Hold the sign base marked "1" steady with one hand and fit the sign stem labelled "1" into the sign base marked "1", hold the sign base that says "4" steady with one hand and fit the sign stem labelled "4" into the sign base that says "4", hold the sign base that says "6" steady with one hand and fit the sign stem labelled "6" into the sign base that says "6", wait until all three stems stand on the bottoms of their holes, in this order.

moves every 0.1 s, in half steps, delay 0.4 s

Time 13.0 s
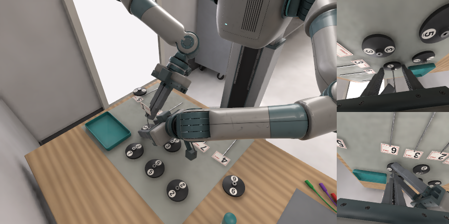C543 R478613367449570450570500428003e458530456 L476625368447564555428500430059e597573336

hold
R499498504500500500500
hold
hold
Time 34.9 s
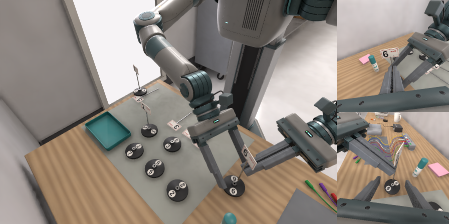C543 R540618314538564433413500451082e479563437 L541606314414547478475499597003e679551343

R502530500 L497508508
R502516502 L497508508498500500500
R501506504500500502470 L497506506
L497506506
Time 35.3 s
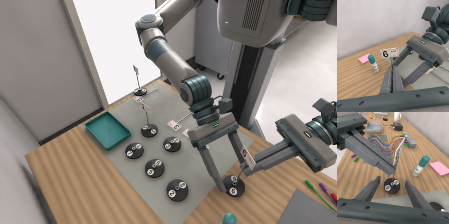C543 R540622313538564433413500451082e480565436 L541607314414547478475499597003e679551343

hold
R500498502
R500500502 L499498504
hold
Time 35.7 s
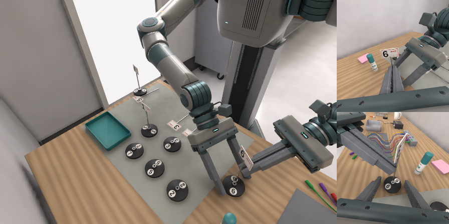C543 R540625313537564433413500451062e481568436 L540609315414547478475500597003e678552343

R500500502500502500490
hold
hold
R499500504500500500500
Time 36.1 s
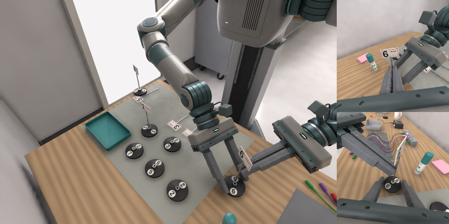C543 R540625313537565433413500451059e482568436 L540610315414547478475500597003e678553342

hold
hold
hold
hold
L497498504
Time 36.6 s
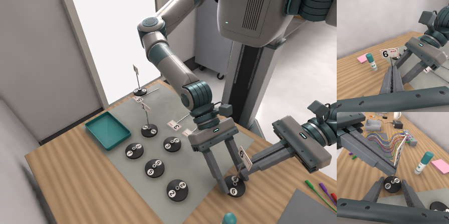C543 R540625313537564433413500451059e482568436 L540610315414547478475500597003e678553342

hold
L497498506
hold
L499496504
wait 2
L502500498
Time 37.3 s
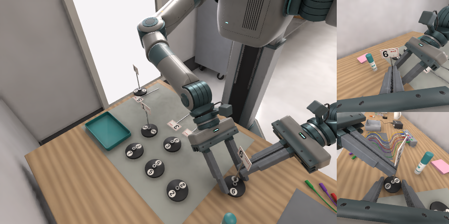C543 R540625313537564433413500451059e482568436 L540610315414547478475500597003e678553342

L505504495
hold
hold
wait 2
L500500502
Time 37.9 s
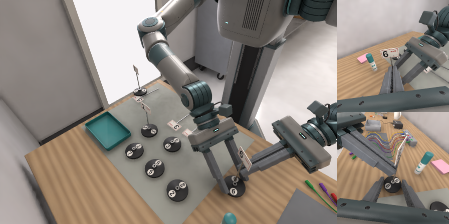C543 R540625313537564433413500451059e482568436 L540610315414547478475500597003e678553342

L500504502
L500508502
L500510502
L499512504
L499512504
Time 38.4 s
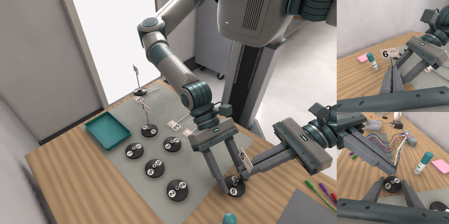C543 R540625313537564433413500451059e482568436 L540611314414547478475500597003e678553342

L499512504
L501516504500500498500
R500498502 L500498502500500500500
L500498502501500496500
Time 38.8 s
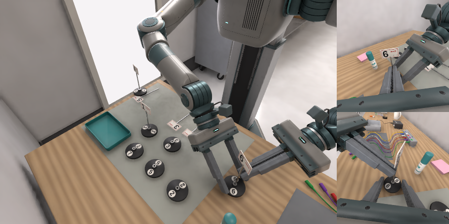C543 R540625313537564433413500451059e481568436 L540612314414547478475500597003e678554342

hold
L499498504500500498500
hold
hold
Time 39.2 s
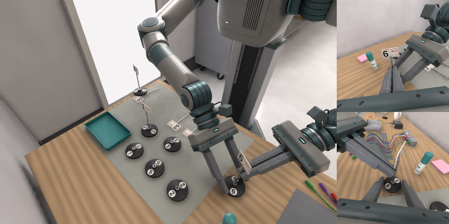C543 R540625313537564433413500451059e482568436 L540612314414545478475500597003e678555342

L501496504500500498500
L502492502
L502488502
L500486502500500500500
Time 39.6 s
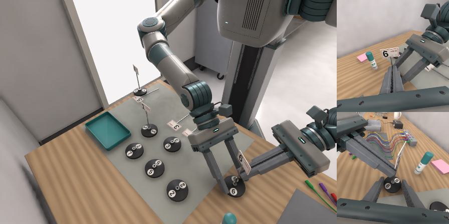C543 R540625313537565433413500451059e482568436 L540612314414546478475500597003e678554342

hold
R501498504
hold
hold
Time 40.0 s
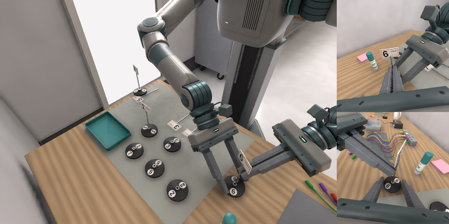C543 R540625313537565433413500451059e482568436 L540611314415547478475500597003e678553342

hold
L497500504
L497504504
L497508504
L499510504
L499512504
L499512504
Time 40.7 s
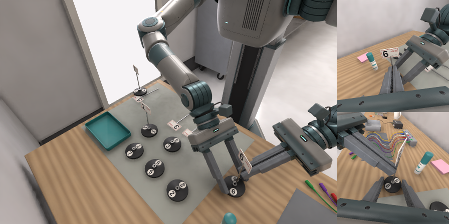C543 R540625313537565433413500451059e482568436 L540611314415547478475500597003e678553342

L499512504
L499512504
L499512504
L500512502
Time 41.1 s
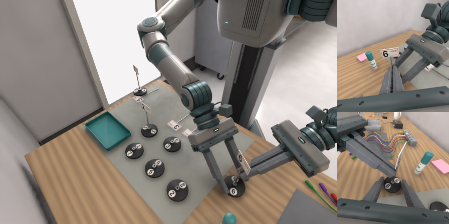C543 R540625313537565433413500451059e482568436 L540613314415547478475500597003e677554342

L500514502
L500518502
hold
L500498502500500500500
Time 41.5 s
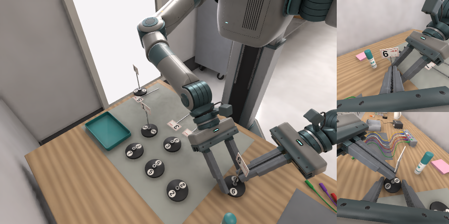C543 R540625313537565433413500451059e482568436 L540615314415547478476500597003e677555342

L500496502500500498500
hold
hold
hold
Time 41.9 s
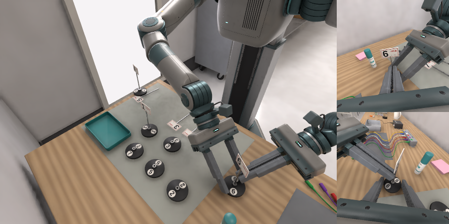C543 R540625313537564433413500451059e482568436 L540616314414546478476500597003e677556342

R499498504
L500496502500500500523
hold
L499498504
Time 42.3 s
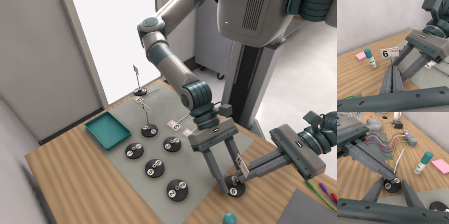C543 R540625313537564433413500451059e482568436 L540616314414547479476500597003e677556342

hold
R500498502500500500523 L501498504
L521486509
R499496506 L547470514
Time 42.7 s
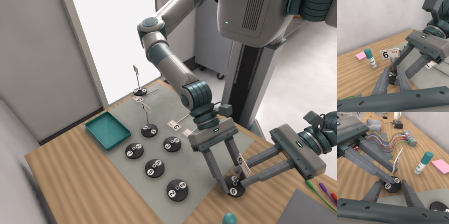C543 R540625313537564433413500451059e481568436 L540616314414547479476500597026e677556342

R491478523 L574444522
R480454542 L589424528
R472418555 L587412528
R468388558 L577412527500500500500
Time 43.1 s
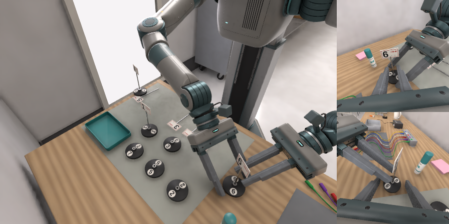C543 R540626313537565433413500451082e482568436 L541615315414547479476500597026e677555342

R475374549 L559424524
R481374538 L544438518
R488394527 L526462514
R493414519e485444510
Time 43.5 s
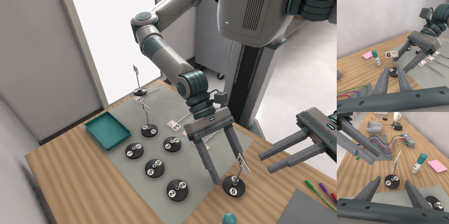C543 R537617319537564433413500452082e475564439 L556603318415547478475500597026e691548351

R494446513 L503492504
hold
hold
hold
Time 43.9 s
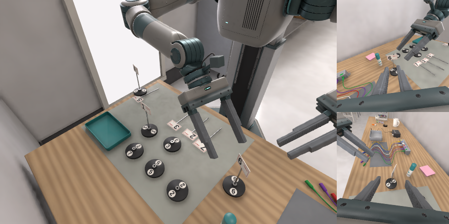C543 R533598325537565433413500452082e467552445 L563594320415547478475500597026e701545359

hold
hold
hold
R499498506
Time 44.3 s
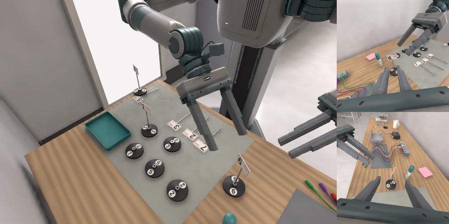C543 R533593326537565433413500451082e466547446 L563593320414547478475500597026e701546359

hold
hold
hold
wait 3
R499496504
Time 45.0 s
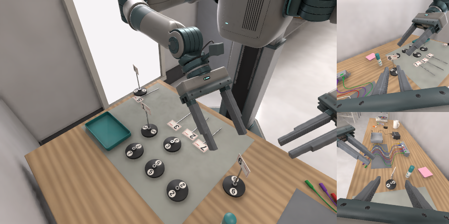C543 R533593326537565433413500451082e466547446 L563593320414547478475500597026e701546359

hold
hold
hold
hold
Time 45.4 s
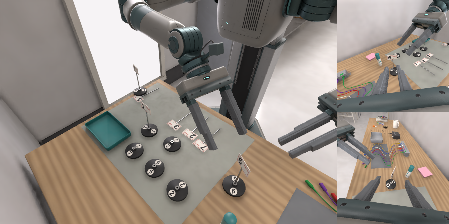C543 R533593326537565433413500451082e466547446 L563593320414547478475500597026e701546359

hold
hold
hold
hold
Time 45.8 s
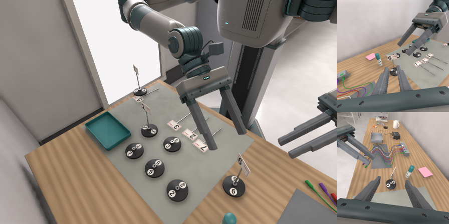C543 R532593326537565433413500451082e466547446 L563593320414547478475500597026e701546359

hold
hold
hold
hold
